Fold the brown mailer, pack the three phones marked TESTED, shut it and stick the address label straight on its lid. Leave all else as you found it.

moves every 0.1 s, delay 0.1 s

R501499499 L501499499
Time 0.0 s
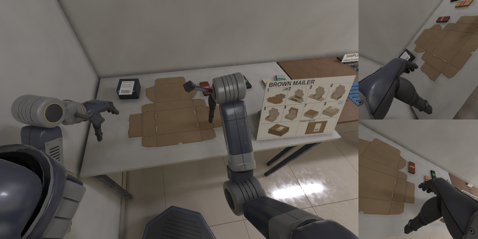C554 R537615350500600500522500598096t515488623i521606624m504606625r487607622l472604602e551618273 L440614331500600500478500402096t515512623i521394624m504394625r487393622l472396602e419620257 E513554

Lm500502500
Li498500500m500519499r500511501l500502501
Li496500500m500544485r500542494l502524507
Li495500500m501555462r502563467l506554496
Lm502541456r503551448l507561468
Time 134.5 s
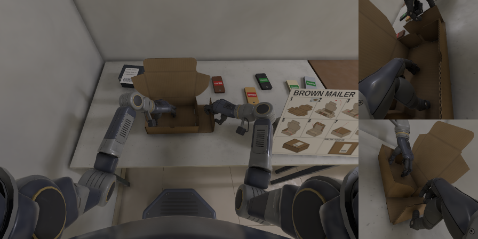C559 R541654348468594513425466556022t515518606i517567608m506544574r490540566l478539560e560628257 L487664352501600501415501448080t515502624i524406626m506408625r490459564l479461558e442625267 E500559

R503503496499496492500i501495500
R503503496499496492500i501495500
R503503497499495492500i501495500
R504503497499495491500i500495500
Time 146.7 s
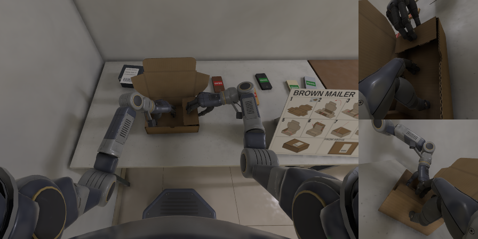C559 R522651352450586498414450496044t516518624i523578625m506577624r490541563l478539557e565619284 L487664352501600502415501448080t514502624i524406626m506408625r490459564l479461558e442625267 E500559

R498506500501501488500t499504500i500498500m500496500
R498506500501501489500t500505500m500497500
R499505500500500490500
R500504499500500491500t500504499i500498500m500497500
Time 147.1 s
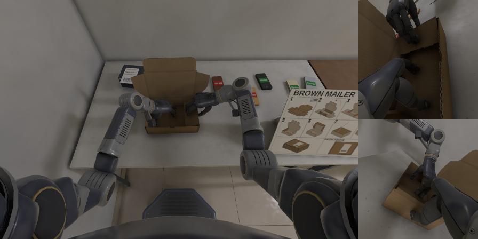C559 R523654352466594499406466496039t515521624i523577625m506575624r490541563l479539557e565619283 L487664352501600501415501448080t514502624i524406626m506408625r490459564l479461558e442625267 E500559

R500504499501501493500t500503500i500498500m500496500
R500504500501501493500i500498500
R501504500500500493500t500502500i500498500m500497500
R501503500500500494500t500503500i500498500m500497500
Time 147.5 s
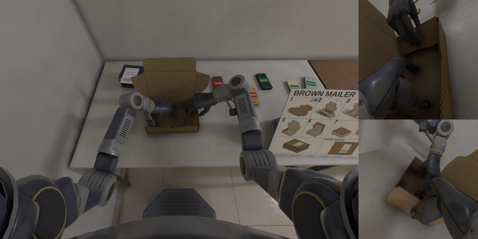C559 R523655352477597499403477496034t515524624i523574625m506572624r490541563l479539557e565619283 L487664351501600501415501448080t514502624i524406626m506408625r490459564l479461558e442625267 E500559

R501503500500500494500t500504499i500498500
R501503500500500495500t500503500i500498500m500497500
R501502500500500496500t500503500i500498500m500496500
R501502500
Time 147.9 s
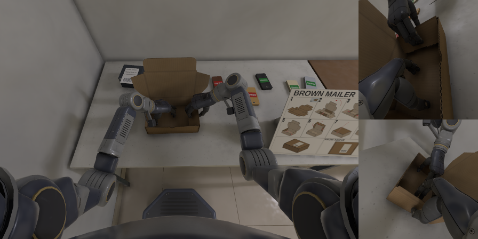C559 R524656352486599499401486496029t515528623i523572625m506571624r490541563l479539557e565619283 L487664351501600501415501448080t514502624i524406626m506407625r490459564l479461558e442625267 E500559

R501504500t500502500i500498500m500496500
R502509500500501501500t500503499i500497500m500496499
R503514500500501502500
R504518499499501502500t500504499
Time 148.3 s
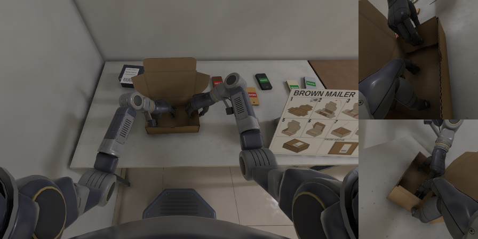C559 R524657353487599500401487495026t516528624i523570625m506569625r490542561l479539557e565619283 L487664352501600501415501448080t514502624i524406626m506407625r490459564l479461558e442625267 E500559

R504520499498501502500m500497500
Rt500505499i500498500m500496500
R505519499t500507499
Rt500508498i500497499m499496499r500497504
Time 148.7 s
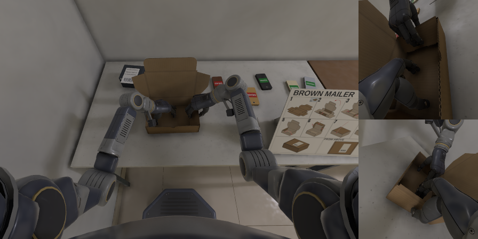C559 R524658354485599503401485495026t516528623i523569625m507568624r490543559l478539557e565619284 L487664352501600502415501448079t514500624i524406626m506406625r490459564l479461558e443625269 E500559

Rt500510498i500496499m499495499
R506516499495501503500
R507512499495501509500t500512498i499496500m500494499r500498503l500500499
R508507499495502513500t501513497i499495499m500493498
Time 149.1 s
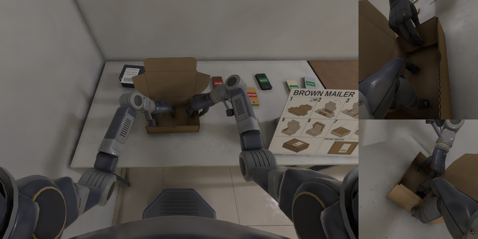C559 R524657354484599503401484494025t516528624i524568625m506567624r490543558l478539557e566619284 L487664352501600502415501448079t514500624i524406626m506406625r490459564l479461558e443625269 E500559

R508504499495502514500t501515496i499494499
R507502499496501512500t501516495i499493498m500491497l501501499
R505503500497501507500t501517495i499493498m500491497
Rt501516495i499492498m500490497r500498500
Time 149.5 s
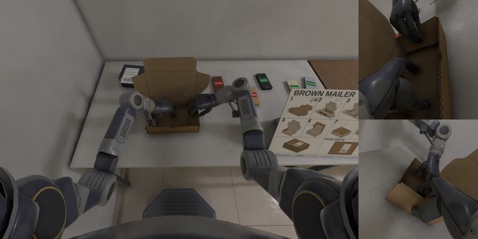C559 R525656353469595500405469494020t515531623i523567625m506566625r490543561l478540556e566619283 L487664352501600501415501448080t515502624i524406626m506407625r490459564l479461558e442625268 E500559

Rt502516495m499490496
Rt502517494i499491498m499489496r500498499
Rt502519494i499491498m499488496l500500499
Rt502520493i499490497m500488495
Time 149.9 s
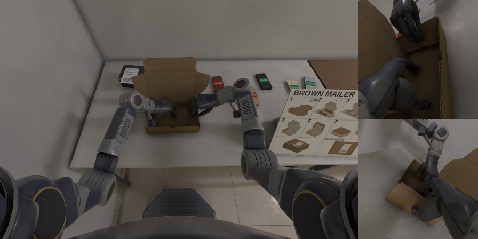C559 R525656353467594500406467495018t515532623i523565625m506565625r490543561l479540555e566619283 L487664352501600501415501448080t514502624i524406626m506407625r490459564l479461558e442625268 E500559

Rt502522492i499490497m500487495r500499499
Rt502523492i499489497m499486495
R502503499498501504500
R503503499498501509500t503524490i499488496m499485493
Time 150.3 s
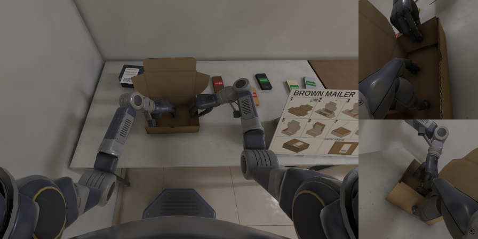C559 R525656353467594499406467495016t515533623i523565625m507564625r490543560l478540554e566619283 L487664352501600501415501448080t514502624i524406626m506407625r490459564l479461558e442625268 E500559

R504503500498501513500t503525490i499487496r500499499l500501499
R504503500498501515500t503526489m499484492
R503503499499501513500
Rt503527488i498485494m499482491
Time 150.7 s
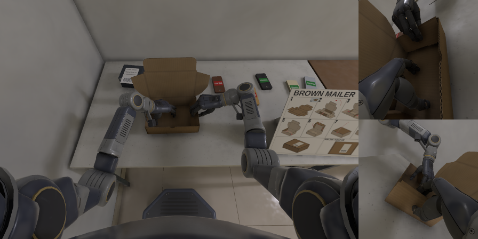C559 R526656353452588498412452496016t515534623i524565625m506565626r490543560l478541554e566618284 L487664352501600501415501448080t514502624i524406626m506407625r490459564l479461558e442625267 E500559

hold
Rt504528488i498483494m500481490r500500498l501500499
hold
Rt504529486m499480489
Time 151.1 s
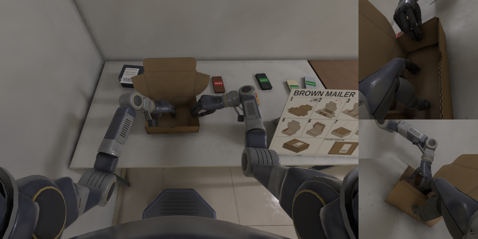C559 R526656352448585499415448496015t515535623i524565625m506565626r489542560l478541553e566618284 L487664351501600501415501448080t514502624i524406626m506407625r490459564l479461558e442625267 E500559

Rt504530486i497482493m499479489
R500502499499500498500t505531485r500500498
R498502499499500491500t505532484i497481492m498478488
R497502498499500486500
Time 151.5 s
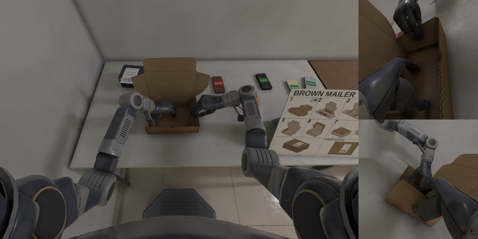C559 R526656353450586499414450496014t516535623i524565625m509564626r489543559l479541553e566618284 L487664351501600501415501448080t514502624i524406626m506407625r490459564l479461558e442625267 E500559

R496503498499500484500t504533483i497481492m495478488l500500499
R496503498499500483500t505534482
R495503498499500483500t505537480i497482493m495478488
R495506498498500486500
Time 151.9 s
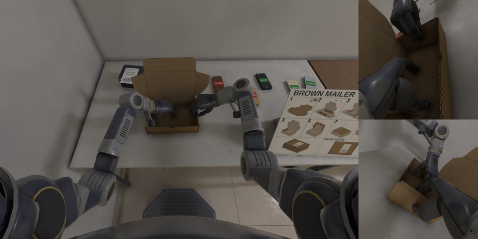C559 R525657353471596501404471496008t516537622i524560623m509560624r490543556l478541551e565619282 L487664352501600502415501448080t514502624i524406626m506408625r490459564l479461558e442625267 E500559

R496511499498500492500t506538478i497483493m497479488r500500501l500501500
R497516499
R498521499t506539478m500483491
R498523499
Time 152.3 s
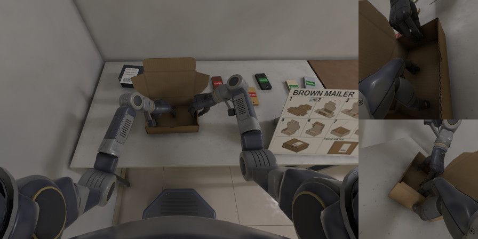C559 R525657353484599502401484496003t515538622i523556623m505556623r490544555l478542551e565619284 L487664352501600502415501448080t513502624i524406626m505407625r490459564l479461558e442625268 E500559

hold
hold
hold
Rt503523490i499492497m502490495r500500501
Rt500502500i500499500m500499500
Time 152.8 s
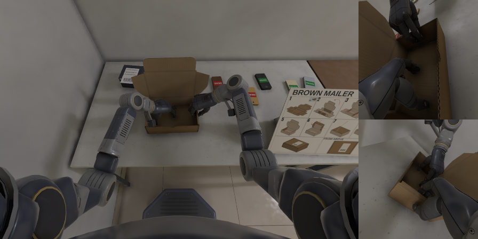C559 R525657354484599503401484495003t516538623i522556623m503556623r490544555l478542551e565619284 L487664352501600502415501448080t512501624i524406626m506406625r490459564l479461558e442625269 E500559

Rt500499500i500501500m499501500
Rt500498500i500503500m499503500
Rt500499499i500504500m499504500r500500501
Rt500494500i500509501m500508501r500499502l500500501
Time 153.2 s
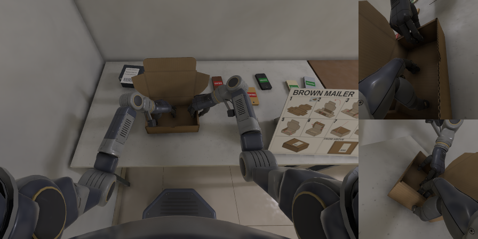C559 R525658354484599503401484495009t515533624i523557623m503557623r490544555l478542551e565620283 L487664352501600502415501448080t513501624i524406626m506406625r490459564l479461558e442625269 E500559

R500519498t500483500i501518502m501517501r500498508l501498503
Rt500480500i501516502m502516501r500498511l501498506
Rt500488501m503512501r500498513l501499503
R500519498t500497501l501498503
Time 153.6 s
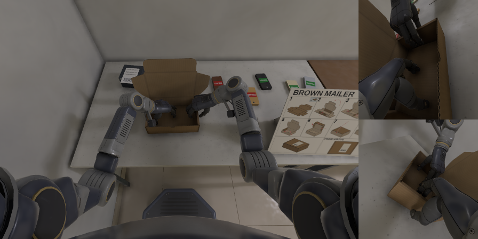C559 R525658354484599504401484495039t515519624i524574625m504573625r490542556l478540554e565620283 L487664352501600502415501448080t513501624i524406626m506406625r490459564l479461558e442625269 E500559

Rr500499511l501499503
Ri500501500r500500511l501499503
Rr500500512
R498520498r500501512l500500502
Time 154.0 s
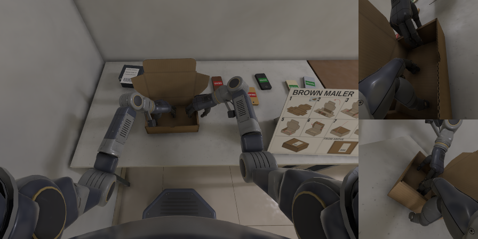C559 R525658354483598505402483496046t515516625i524577625m506577625r490539560l479539558e565620283 L487664352501600502415501448080t513501624i524406626m506406625r490459564l479461558e442625269 E500559

Rr499501513
R497520499r499503513
R497515499r499503513
R496505499r500504513
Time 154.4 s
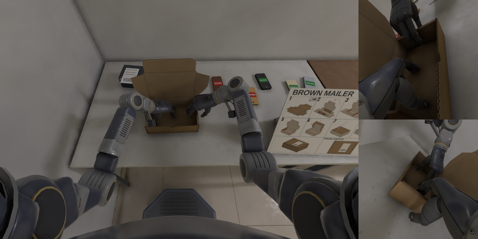C559 R525658354482598505402483496047t515516625i524577625m506577625r490537563l478539560e565620283 L487664352501600502415501448080t513501624i524406626m506406625r490459564l479461558e442625269 E500559

R496492499r499505513 L499506499
R496476499r499505511 L499495498e496499500
R497464499r499504508 L499481497
R499461497r501499495e505492510 L499466498t501500500i500499500r500500502l500500502
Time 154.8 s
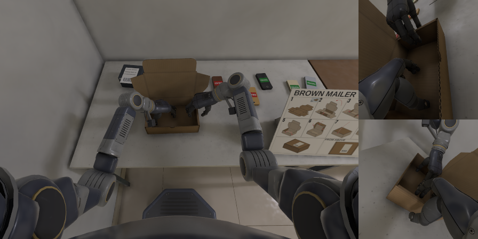C559 R525653352484599500401484496047t515516625i524577625m506577625r489542577l478539560e565619282 L487663350501600500414501448080t515501624i524406626m506406625r490459564l479461558e441625266 E500559

R500471496r501498491 L500462497
R501487498r501498491 L501464498
L501469500
Rr500500498 L500476500
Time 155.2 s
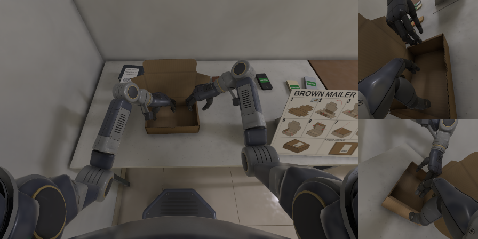C559 R525641352485599499401485496047t515516625i524577625m506577625r490541570l478539560e566617285 L487648350501600501415502448080t515501624i524405626m506406625r490459566l478461560e440624270 E500559

Rr500500498 L500483499
Rr500500498 L500492499
L500498499
Rr500499499
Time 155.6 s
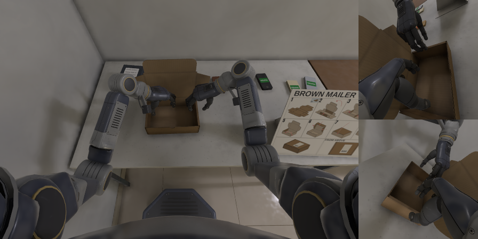C559 R525641352484599499401484496047t515516625i524577625m506577625r490541568l478539560e566617285 L487640350502600501415502448080t515501624i524405626m506406625r490459566l478461560e439622273 E500559

R500500499r500499499
hold
Rr500500499
R501500499
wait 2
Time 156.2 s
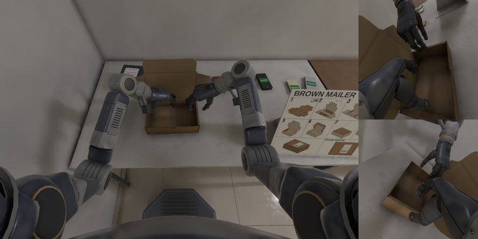C559 R525641352484599499401484496047t515516625i524577625m506577625r490540566l478539560e566617285 L487640350502600501415502448080t515501624i524405626m506406625r490459566l478461560e439622273 E500559

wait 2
Lt500503500i499497500m500498500r500501503
Lt500507500i498493500m499494500r500502520l502504510
Lt500509499i498492499m498491500r497476549l500493535
Lt500508499i498493499m498490500r496446551l495462547
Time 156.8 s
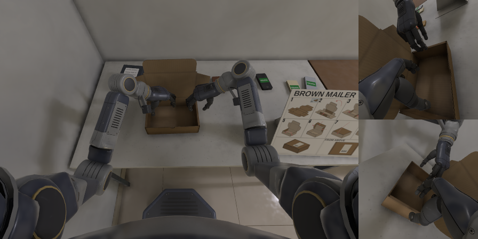C559 R525641352484599499401484496047t515516625i524577625m506577625r490540566l478539560e567617285 L487640350502600501415502448086t515504624i523401626m506404625r490462572l479462562e439622273 E500559

Li499496499r497434531l491434530
Lr500460508l493449510
Lr501483498l498473495
Lr501493499l500489495
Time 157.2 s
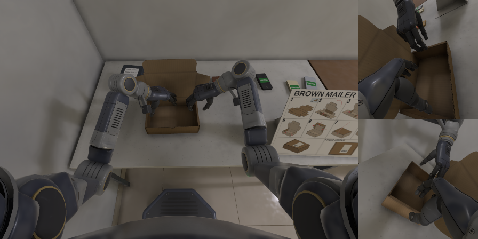C559 R525641352484599499401484496047t515516625i524577625m506577625r490540566l478539560e567617285 L487640350502600501415502448096t515512623i521394624m504394626r487400623l472406607e439622273 E500559

R500493498501501502500 L498495494t500493501i500507501m500507500r500505499l501503501
R499481498502503505500 L495485483502499498500t500489501i500512501m500512500r500510500l500504502
R499471498503506508500 L492475473503498496500t500492501i500507501m500511500l500505502
R499467497505509511500 L490468467504497495500t500494500i500504500m500504500
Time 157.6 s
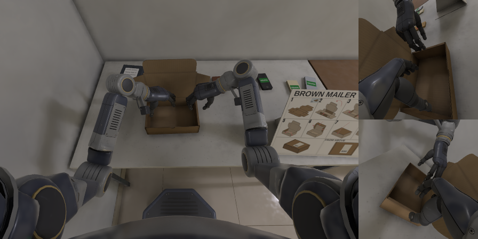C559 R525637351481598501402481498047t515516625i524577625m506577625r490540566l478539560e566618284 L486638347503600502415503448089t515506624i521402626m504400626r487402622l473405607e439623270 E500559

R500467497506510514500 L495464468504497494500t500496501i500502500
R500468497505510514500 L507460475504497493500t500484501i500508501m500503500
R499469498505510514500 L519461486504496493500t500496500i500501500m500501500
R499469498506510514500 L529466498504497494500t500487500i500505501m500504500
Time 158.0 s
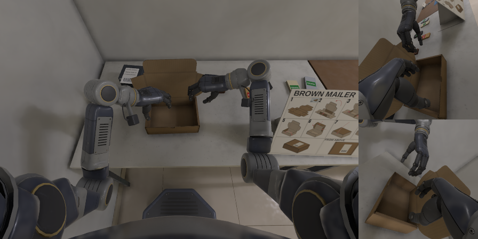C559 R524623351464592512408462510047t515516625i524577625m506577625r490540566l478539560e566621279 L485622335512599509418515444075t515497625i521408626m504405626r487406622l472405607e441626263 E500559

R499469498506510514500 L531472505503497495500t500508499i500497499m500500499
R499468497505511515500 L527478506503498495500m500500499
R498468497505511515500 L518485503502499496500m500499500
R498469497506510514500 L508493500501499498500
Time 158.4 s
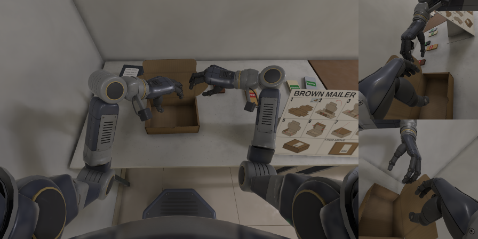C559 R523608351448581527421442520047t515516625i524577625m506577625r490540566l478539560e563624272 L498609336519597515423524442073t515496625i521408626m504407625r487406622l472405607e441623271 E500559

R498469497506510514500
R498469497506510514500
R498469497506510514500
R498469497505510514500
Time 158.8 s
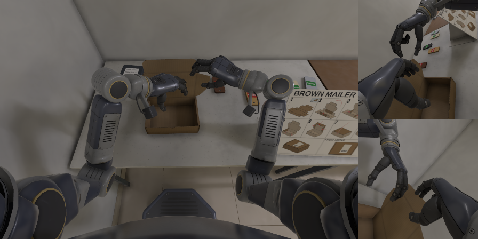C559 R522594351437565542439425525047t515516625i524577625m506577625r490540566l478539560e561626266 L500607336521597516424526441078t515499624i521407625m504407625r487406622l472405607e442623273 E500559

R497469497505510514500
R497469497506511514500
R497470497506510514500
R497472497506509513500
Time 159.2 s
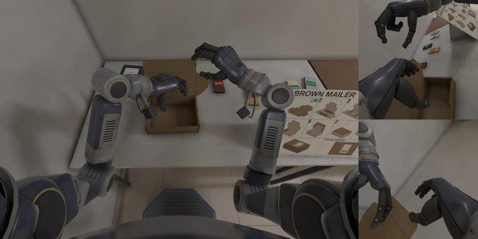C559 R521579351433547557460412526047t515516625i524577625m506577625r490540566l478539560e559628259 L500607336521597516424526441078t515500624i521407625m504407625r487406622l472405607e442623273 E500559

R498479498504507510500
R499490498502504505500
hold
hold
